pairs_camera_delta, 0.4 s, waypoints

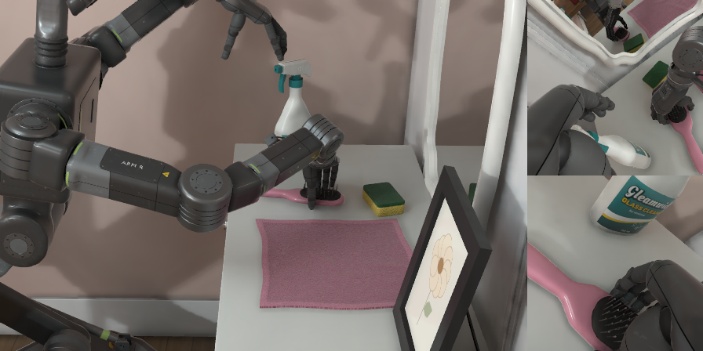R 110 43 1706, -1 88 47, 9 -47 88, 61, tips 15 8 124, 21 83 125, 4 84 125, -12 82 122, -28 81 110. L -22 -259 1617, -1 88 47, -100 -1 0, 96, tips 15 12 123, 21 -106 124, 4 -106 125, -13 -107 122, -28 -104 102. Camera 853, 1 -88 -47

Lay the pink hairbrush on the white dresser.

R: position x=-1 y=-15 z=-10 rotation rx=-0.1 ry=+0.4 rz=+0.4 grip=-15 thumb thumb_x=+0 thumb_y=+20 thumb_z=-2 index index_x=+0 index_y=-13 index_z=-1 middle middle_x=+0 middle_y=-8 middle_z=-1 ring ring_x=+0 ring_y=-3 ring_z=+0 little little_x=+0 little_y=-2 little_z=+0 | L: position x=+1 y=+14 z=-2 rotation rx=-0.1 ry=+0.6 rz=+0.4 thumb thumb_x=+0 thumb_y=-3 thumb_z=+1 index index_x=+0 index_y=+2 index_z=+1 middle middle_x=+0 middle_y=+2 middle_z=+0 ring ring_x=+0 ring_y=+2 ring_z=+0 little little_x=+0 little_y=+1 little_z=+1
